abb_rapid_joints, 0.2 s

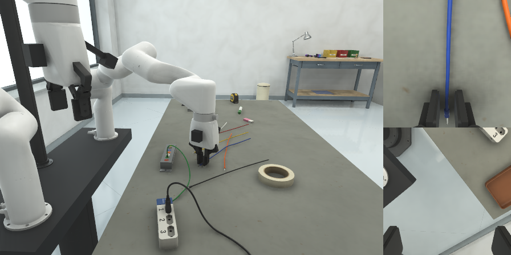R joints 18 -37 -31 116 -18 97 -61, 331 -490 314, 0 0 -100, 78 -62 0, 89. L joints 53 55 -25 59 21 71 89, 590 -107 25, 0 0 -100, 85 -52 0, 16. Camera 582 -951 446, -4 94 -34, 100 4 1
T_ROB_R: MoveAbsJ [17.8,-37.3,-30.6,116.1,-18.1,96.9,-61.2], vmax, fine, tool0;
T_ROB_R: g_MoveTo 89.0;
T_ROB_L: MoveAbsJ [52.9,54.7,-25.1,58.6,21.5,70.6,88.8], vmax, fine, tool0;
T_ROB_L: g_MoveTo 16.0;

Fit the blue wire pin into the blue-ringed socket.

T_ROB_L: MoveAbsJ [53.0,54.8,-25.0,59.0,21.5,70.2,88.8], vmax, fine, tool0;
T_ROB_L: g_MoveTo 7.9;
